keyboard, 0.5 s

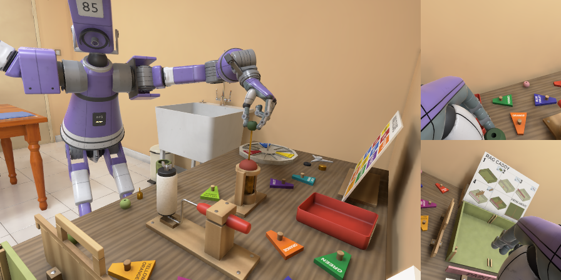R -486 0 479, 0 100 0, 55 0 -83, 96, tips 15 -12 123, 21 106 124, 4 106 125, -13 107 122. L 127 135 662, -26 90 -34, -81 -1 59, 13, tips 15 -27 125, 15 -66 125, 6 -44 68, -10 -41 60. Base. Camera 1144, 1 27 96, 100 -5 0

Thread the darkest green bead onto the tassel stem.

L> f55 x13
